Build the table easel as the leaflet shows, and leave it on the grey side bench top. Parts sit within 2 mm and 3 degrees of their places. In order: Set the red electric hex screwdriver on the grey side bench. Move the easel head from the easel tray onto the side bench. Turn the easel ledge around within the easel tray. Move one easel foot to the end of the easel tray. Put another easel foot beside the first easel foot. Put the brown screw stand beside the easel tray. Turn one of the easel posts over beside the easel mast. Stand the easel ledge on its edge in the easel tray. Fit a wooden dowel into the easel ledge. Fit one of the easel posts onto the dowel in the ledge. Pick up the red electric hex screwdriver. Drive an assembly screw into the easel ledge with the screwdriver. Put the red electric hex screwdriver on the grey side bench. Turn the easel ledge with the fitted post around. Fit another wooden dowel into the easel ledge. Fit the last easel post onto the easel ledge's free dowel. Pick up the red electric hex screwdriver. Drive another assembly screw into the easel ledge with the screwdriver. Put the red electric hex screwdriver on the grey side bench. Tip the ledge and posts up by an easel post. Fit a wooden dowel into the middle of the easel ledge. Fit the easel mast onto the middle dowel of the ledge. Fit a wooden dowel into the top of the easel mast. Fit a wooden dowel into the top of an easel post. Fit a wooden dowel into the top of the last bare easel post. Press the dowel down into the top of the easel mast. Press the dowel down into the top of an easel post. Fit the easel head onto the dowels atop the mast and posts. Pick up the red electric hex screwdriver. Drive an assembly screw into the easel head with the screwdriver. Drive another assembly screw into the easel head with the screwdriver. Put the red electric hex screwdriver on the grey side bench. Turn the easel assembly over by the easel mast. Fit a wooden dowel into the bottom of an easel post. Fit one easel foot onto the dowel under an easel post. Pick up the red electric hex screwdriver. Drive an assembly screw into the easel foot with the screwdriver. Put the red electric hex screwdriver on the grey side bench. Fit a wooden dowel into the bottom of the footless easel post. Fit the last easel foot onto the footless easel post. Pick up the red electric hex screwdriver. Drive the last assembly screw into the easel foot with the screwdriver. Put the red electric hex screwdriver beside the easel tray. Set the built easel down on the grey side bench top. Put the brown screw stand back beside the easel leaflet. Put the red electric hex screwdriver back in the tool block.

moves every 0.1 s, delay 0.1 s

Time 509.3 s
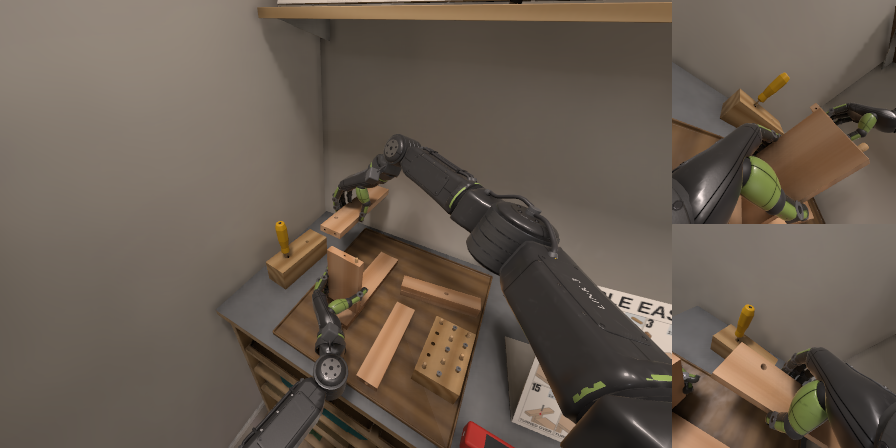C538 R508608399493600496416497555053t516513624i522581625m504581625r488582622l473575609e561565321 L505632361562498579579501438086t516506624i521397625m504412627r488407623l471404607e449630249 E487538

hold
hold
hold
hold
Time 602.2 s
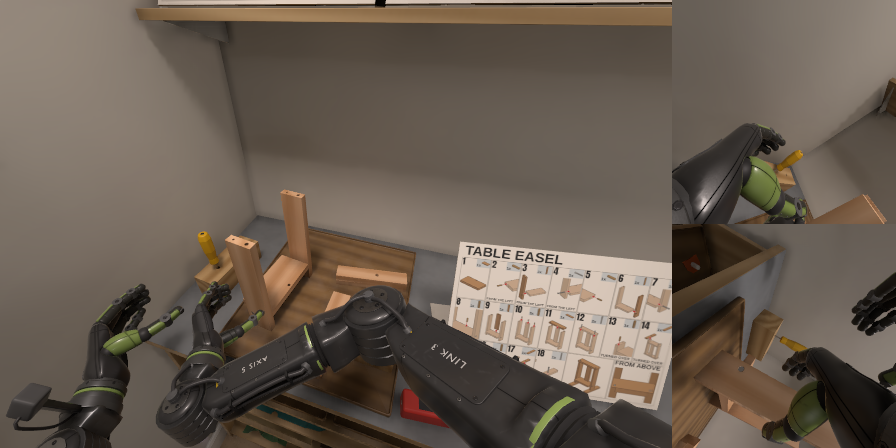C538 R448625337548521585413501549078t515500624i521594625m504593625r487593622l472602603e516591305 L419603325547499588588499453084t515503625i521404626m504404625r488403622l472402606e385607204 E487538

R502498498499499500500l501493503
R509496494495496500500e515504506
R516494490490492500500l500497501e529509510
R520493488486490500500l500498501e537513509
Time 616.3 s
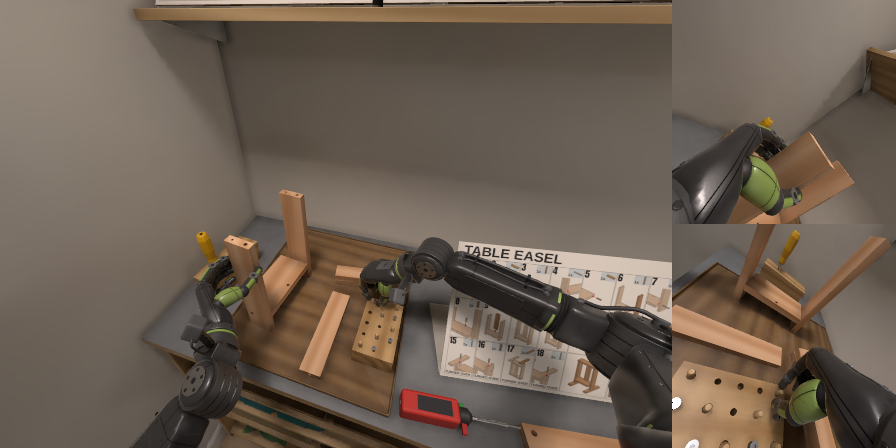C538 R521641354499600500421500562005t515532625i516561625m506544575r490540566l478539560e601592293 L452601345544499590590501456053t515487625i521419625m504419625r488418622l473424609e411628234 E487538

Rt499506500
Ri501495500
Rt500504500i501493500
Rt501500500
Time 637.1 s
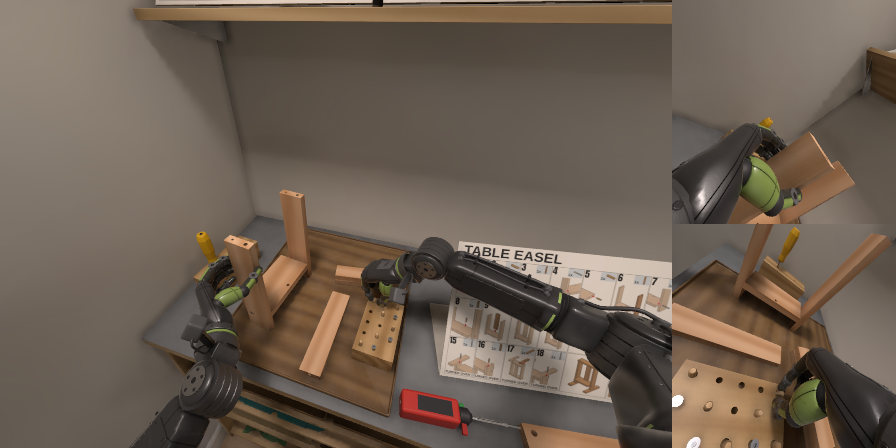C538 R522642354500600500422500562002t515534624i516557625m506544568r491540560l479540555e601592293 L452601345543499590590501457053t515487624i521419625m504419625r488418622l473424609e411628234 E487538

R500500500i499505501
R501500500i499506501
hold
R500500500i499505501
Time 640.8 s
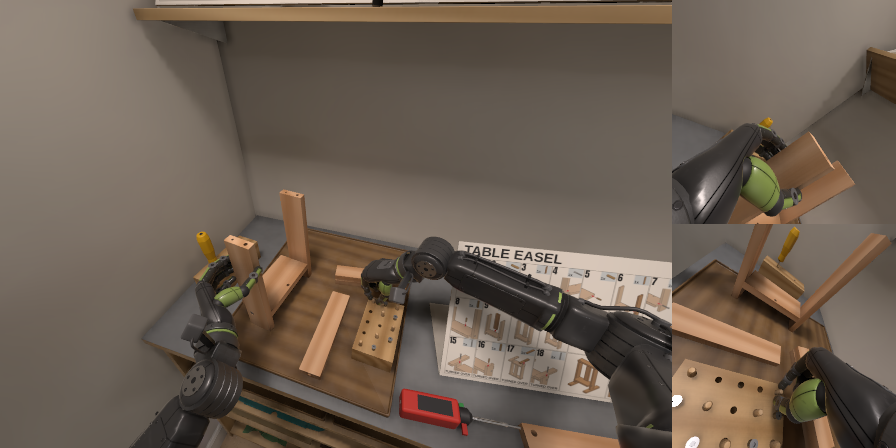C538 R522641354500600500422500562000t515537625i516559626m506543574r490540566l478539559e601592293 L452601345543499590590501457053t515487624i521419625m504419625r488419622l473424609e411628234 E487538

Rt501503499i501496499l501500500
Rt501508497i501492497m500500497r500500498l501500498
Rt501512495i502488495r500500497
Rt501511496m500500497l501500497
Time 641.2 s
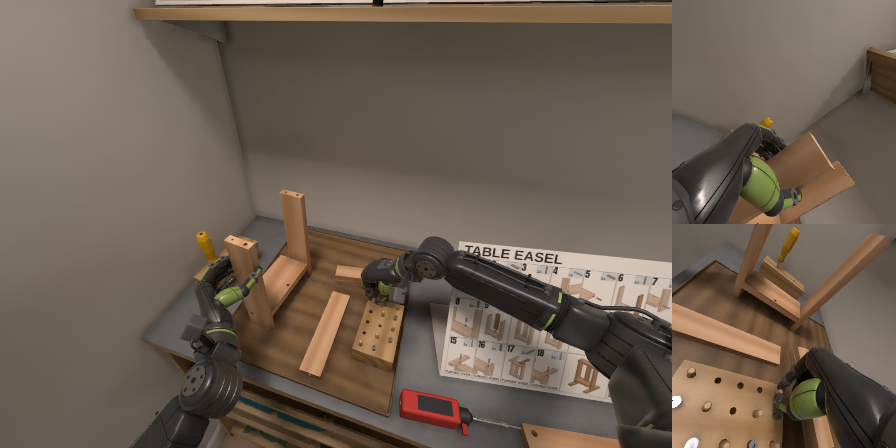C538 R522641354500600500422500562000t515539624i516557626m506543573r490540565l479539559e601592293 L452601345543499590590501457053t515487624i521419625m504419625r488419622l473424609e411628234 E487538

Rt501511496i502488495m500500497r500500497
R500500498i502488496m500500497r500500497l501501497
Rm500500497r500500497
hold
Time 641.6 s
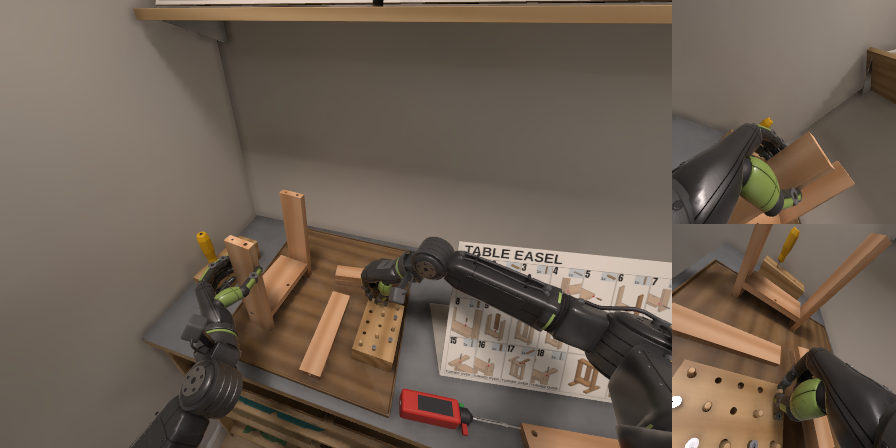C538 R522641354500600500422500562000t515539624i516557626m507544569r490540562l479540555e601592293 L452601345543499590590501457053t515487624i521419625m504419625r488418622l473424609e411628234 E487538

Rm500500497r500501497l500500498
hold
Rm500500497r500501497l500500498
hold
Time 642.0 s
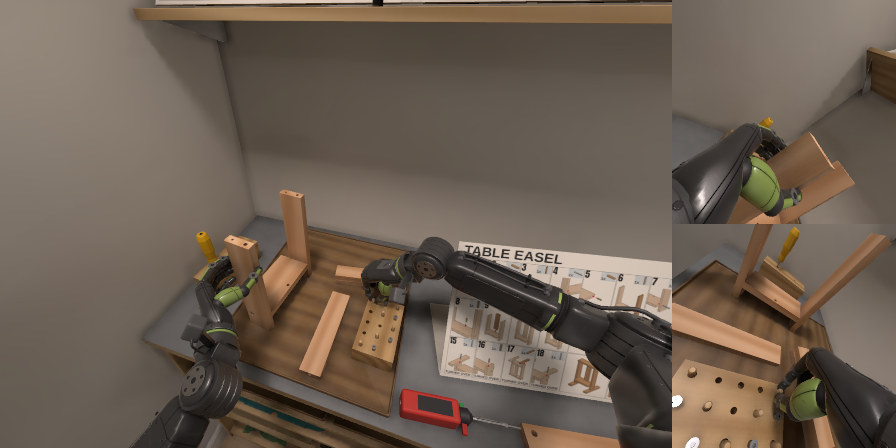C538 R522641354500600500422500562000t515540624i516557626m507544566r490541559l479540553e601592293 L452601345543499590590501457053t515487624i521419625m504419625r488419622l473424609e411628234 E487538

Rm500501497r500501498l500501499
hold
hold
Rr500501499l500501499
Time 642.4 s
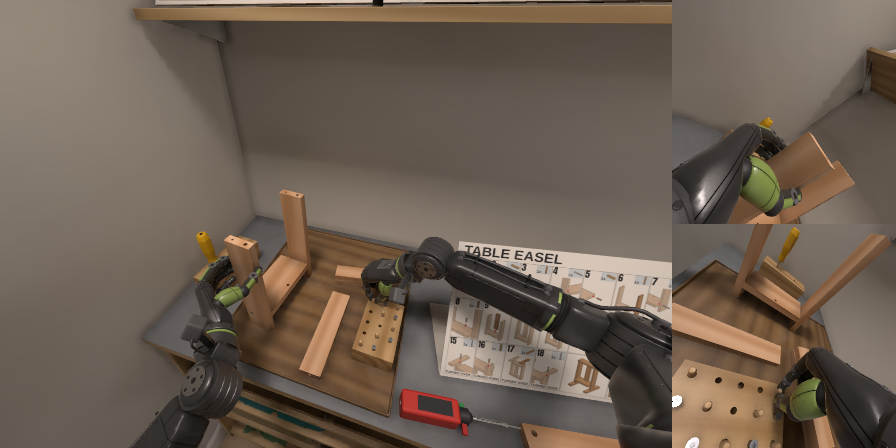C538 R522641354500600500422500562000t514540624i516557626m507545563r490542557l478541552e601592293 L452601345543499590590501457053t515487624i521419625m504419625r488418622l473424609e411628234 E487538

R500499499
R500497499
R500495499
R499493499t501507498i501491497r499501500
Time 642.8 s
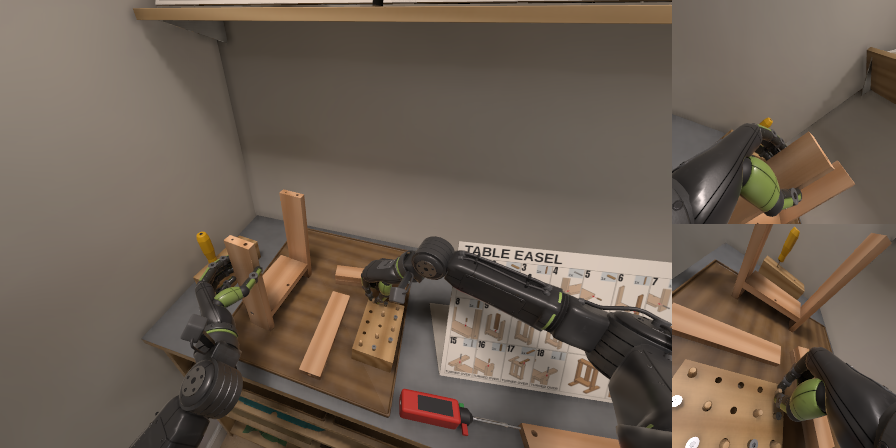C538 R522641354501600500422501562000t515540624i516557626m507545563r490542556l478542551e601591293 L452601345543499590590501457053t515487624i521419625m504419625r488419622l473424609e411628234 E487538

R499494499t501504499i501494498m500500501r500500501l501500501
R500495499m500500502r500500502l501499502
R500496499m500499503r500499502
Rr500499502l500499502
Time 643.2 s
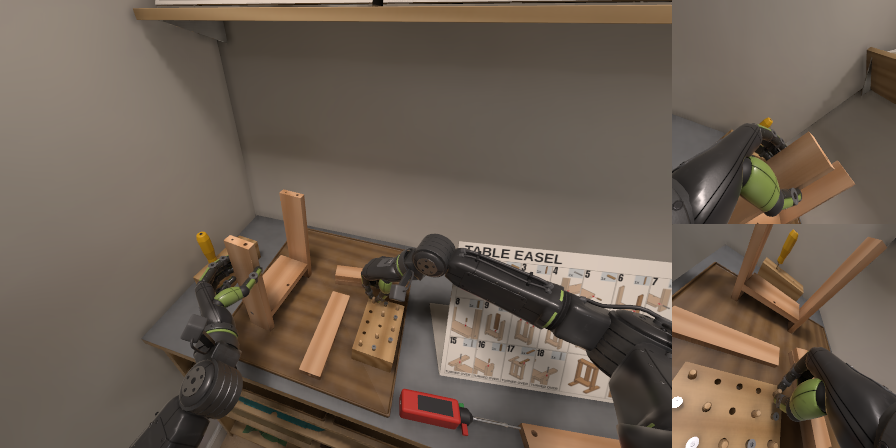C538 R522639354501600500422501562000t515538624i516557626m507545564r490542557l479541552e602591293 L452601345543499590590501457053t515487624i521419625m504419625r488418622l473424609e411628234 E487538

hold
hold
Lt503448480m501518496r500508498
hold
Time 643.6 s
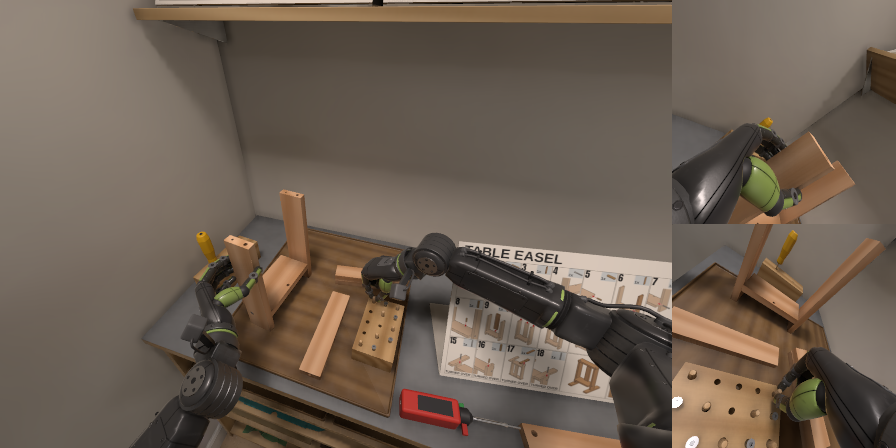C538 R522639354501600500422501562000t515538624i516557626m507544566r490541559l478540554e602591293 L452601345543499590590501457053t515487624i521419625m504419625r488419622l473424609e411628234 E487538

hold
hold
hold
hold
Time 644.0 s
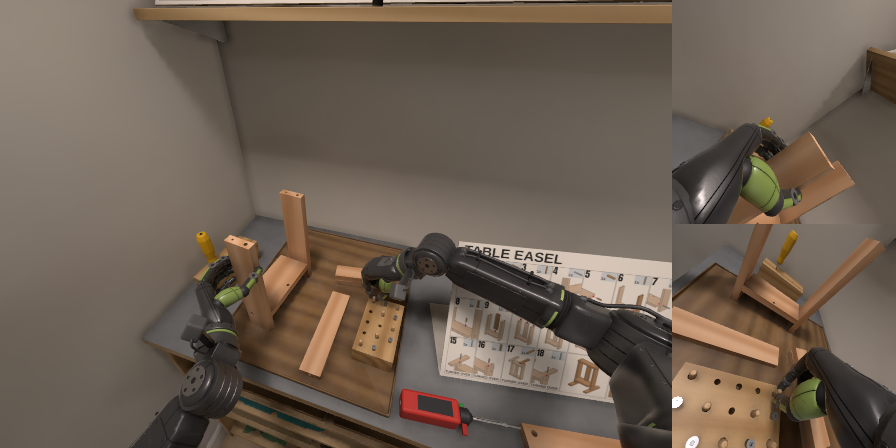C538 R522639354501600500422501562000t515538624i516557626m507544566r490541559l478540554e602591293 L452601345544499590590500456053t515487624i521419625m504419625r488418621l473424609e411628234 E487538

hold
hold
hold
hold
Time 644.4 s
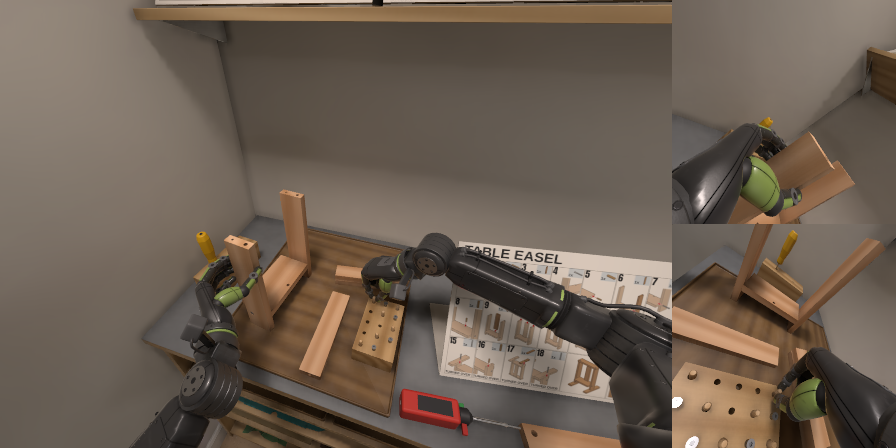C538 R522639354501600500422501562000t515538624i516557626m507544566r490541559l478540554e602591293 L452601345544499590590500456053t515487624i521419625m504419625r488418621l473424609e411628234 E487538

hold
hold
hold
Rt500504499m500500501
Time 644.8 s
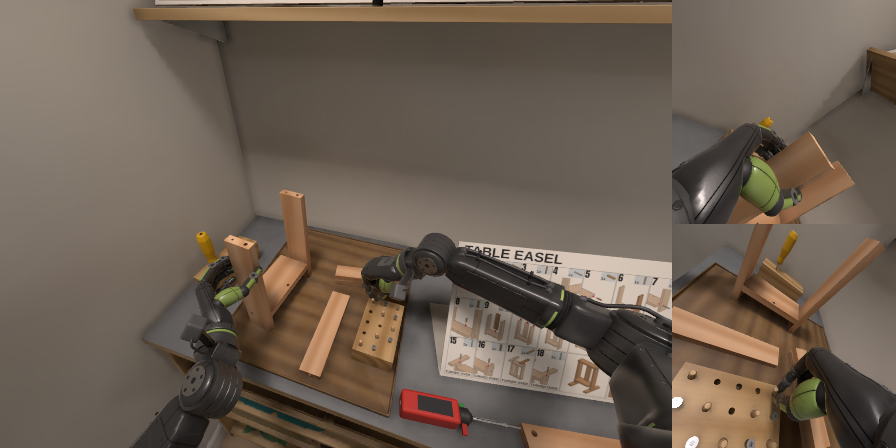C538 R522639354501600500422501562000t515541624i517553625m507544566r490541559l478540554e602591293 L452601345544499590590500456053t515487624i521419625m504419625r488418621l473424609e411628234 E487538

Rt500498501i500502501m500500503r500500503l501500502
Rt500502501i500498501m499500508r500499507l501499506
hold
Rt500503499i500497499m500500504
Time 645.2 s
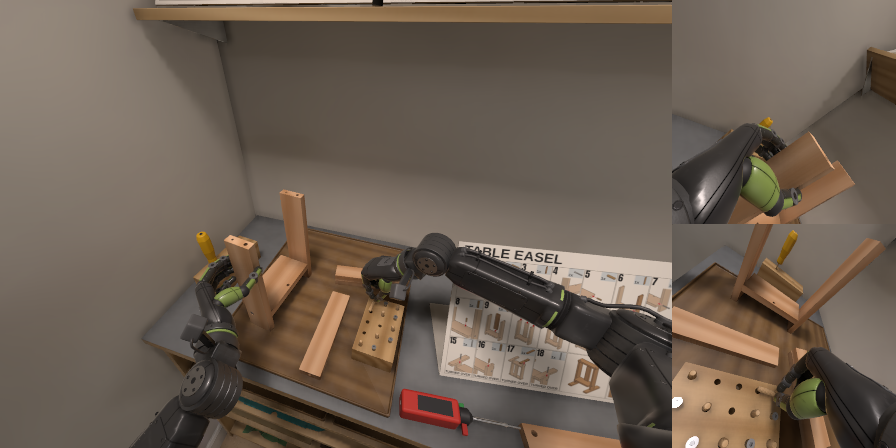C538 R522639354501600500422501562000t515541625i516554626m506543572r490541564l479539558e602591293 L452601345544499590590500456053t515487624i521419625m504419625r488418621l473424609e411628234 E487538

Rt501509497i502492497m501500500r500500499l500500499
Rt501507498i501494498m500500497r500500497l500500497
hold
Rm500500497r500500497l500500498
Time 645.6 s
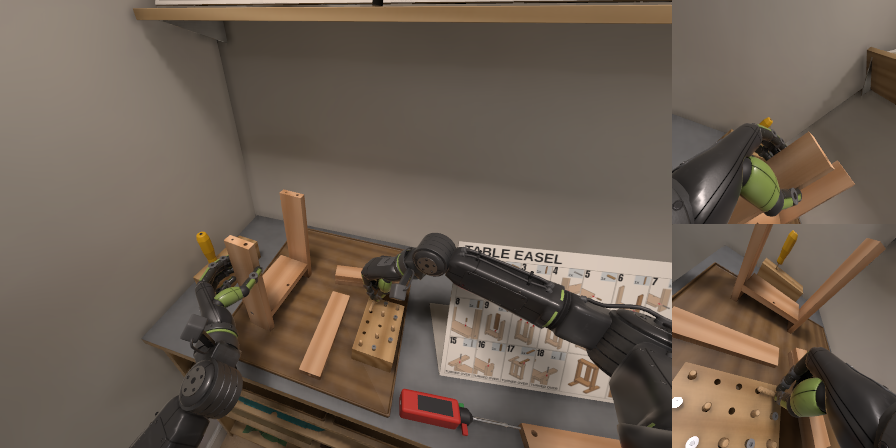C538 R522639354501600500422501562000t515542625i517553626m506544572r490540564l479539557e602591293 L452601345544499590590500456053t515487624i521419625m504419625r488418621l473424609e411628234 E487538

Rm500500497r500501498l500501498
Rt500505498i501495498
Rr500501499
hold
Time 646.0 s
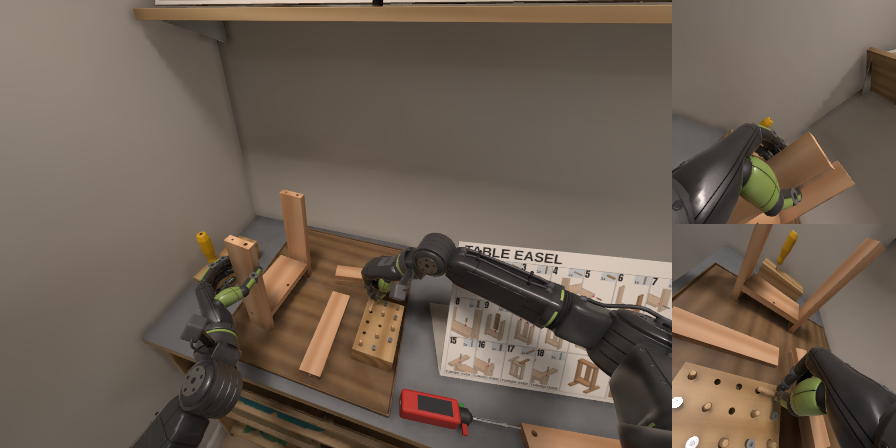C538 R522639354501600500422501562000t515542625i517553626m506544569r490541561l479540555e602591293 L452601345544499590590500456053t515487624i521419625m504419625r488418621l473424609e411628234 E487538

hold
Rt501504499
Rt501504498i501496499
R499496499
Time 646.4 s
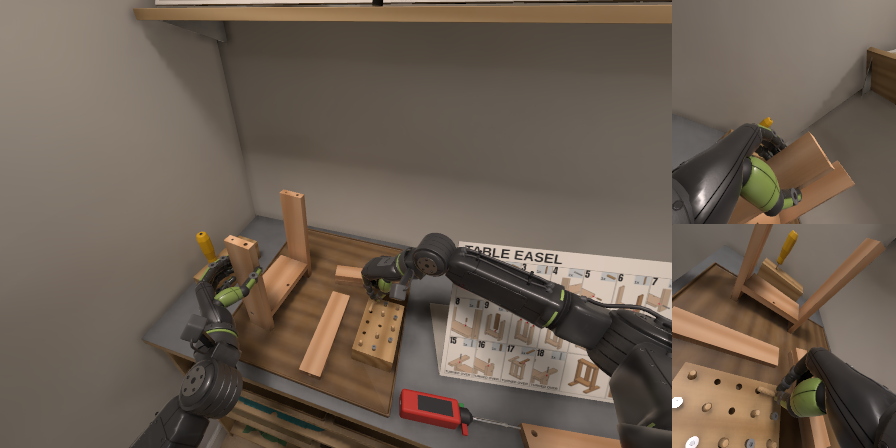C538 R522639354501600500422501562000t515542624i517553626m506544568r490542561l479540555e602591293 L452601345544499590590500456053t515487624i521419625m504419625r488418621l473424609e411628234 E487538

R499489499
R500483499
R500481499t500504499
R499483499
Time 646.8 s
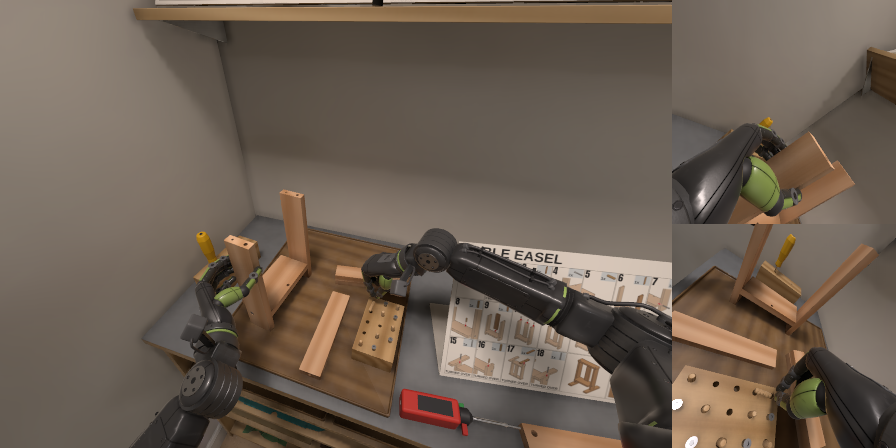C538 R522634354501600500422500562000t515542624i517553626m506544568r490542561l479540555e602589294 L452601345544499590590500456053t515487624i521419625m504419625r488418621l473424609e411628234 E487538

R499488499
R500493499
hold
hold
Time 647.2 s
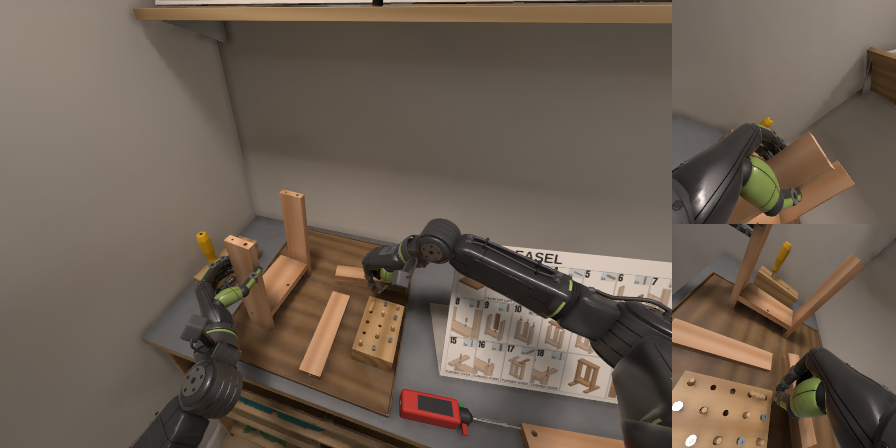C538 R522630354501600500422501562000t515542624i517553626m506544568r490542561l479540555e602588294 L452601345544499590590500456053t515487624i521419625m504419625r488418621l473424609e411628234 E487538

R499499499
Rt500503498i500497499
Rt500496501i499507502
Rt500481503i499521503m500500502r500499501
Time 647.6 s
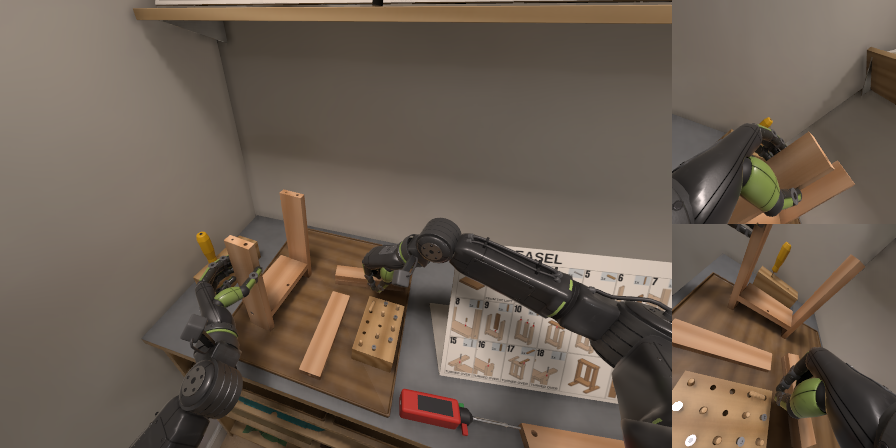C538 R522630354501600500422501562000t515541624i517553626m506544568r490542561l479540555e602588294 L452601345544499590590500456053t515487624i521419625m504419625r488418621l473424609e411628234 E487538

Rt499462503i498542500m500500504r500500502l500500501 Lt504448480
Rt500455498i499542496m500500505r500498503l501499503
Rt501467496i500530495r500499503l500499504
Rt501481496i501515496m500500502l500499503
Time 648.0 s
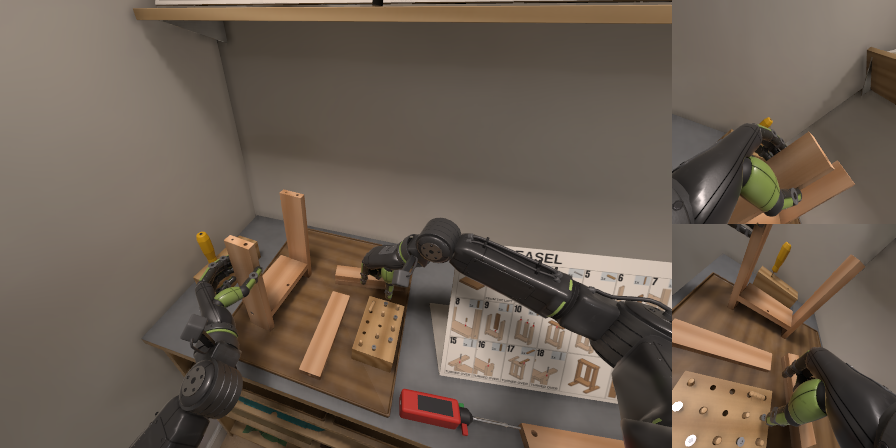C538 R522630354501600500422501562056t515499626i515596627m506543573r490540563l479539557e602588294 L452601345544499590590500456053t515487624i521419625m504419625r488418621l473424609e411628234 E487538

Ri500507498r500500502
Rt500497499
hold
hold
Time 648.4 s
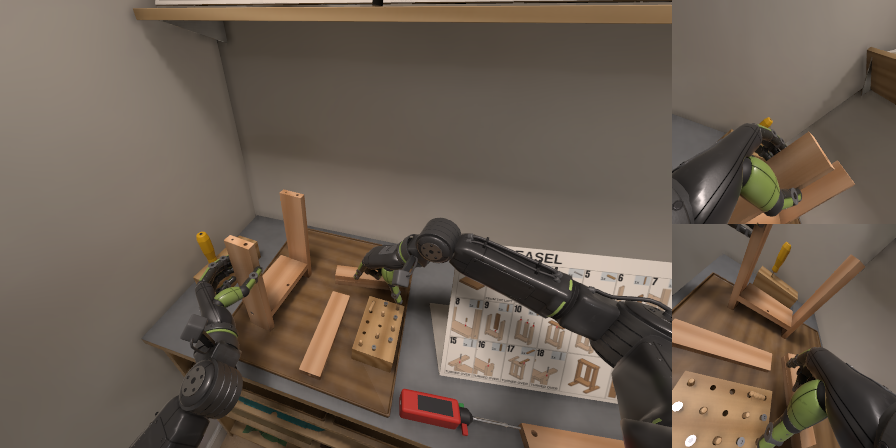C538 R522630354501600500422501562072t515488623i515605624m506543574r491540566l478539559e602588294 L452601345544499590590500456053t515487624i521419625m504419625r488418621l473424609e411628234 E487538

R498500497505497497500t500513502i500490502
R497502495511495494500t500517501i500489502
R497504494513494492500t500514498i500487500
R497504494514493492500t500510492i500489493
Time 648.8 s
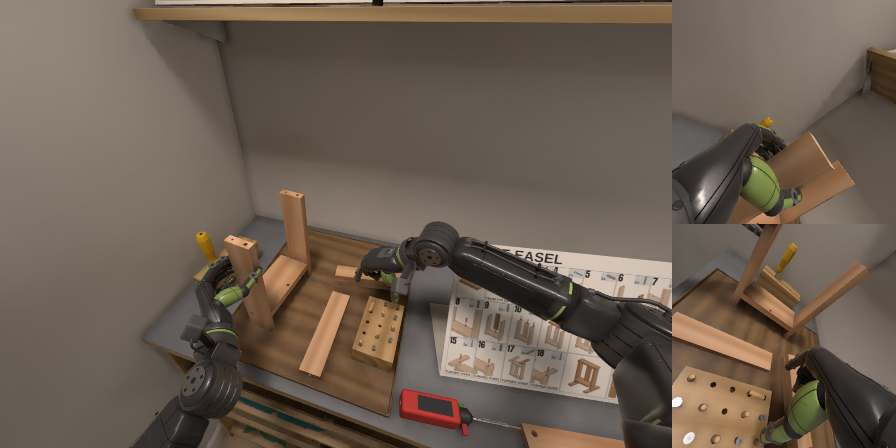C538 R522631353506599510419499558052t515502624i515595626m506543574r491540566l479539559e603588293 L452601345544499590590500456053t515487624i521419625m504419625r488418621l473424609e411628234 E487538

R496504494515492491500t501511485i500489487
R497505494515492491500t501510486i501489484
R497505494515493492500t501511490i501490489
R497505494514493492500t501516496i501490495
